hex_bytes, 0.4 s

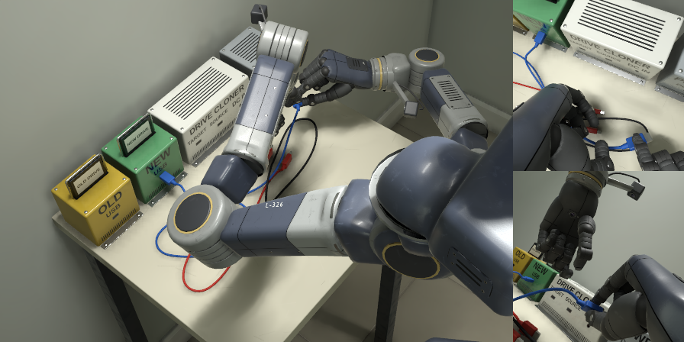R 4 1015 973, -83 54 -11, -55 -84 1, 0, tips 15 36 124, 16 54 126, 7 45 63, -10 43 56, -22 42 50. L -25 996 926, 45 81 38, 84 -53 12, 9, tips 18 -30 107, 18 -64 108, 7 -44 74, -10 -40 66, -21 -39 59. Base. Camera 1112, -6 78 62, 100 7 0

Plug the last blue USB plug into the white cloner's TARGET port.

7EB81D80E73281E7F4FFF80080080080080080080080080080080080080080080081084885C7EE7BA862E63800800800800800800800800800800800800800800800800800800
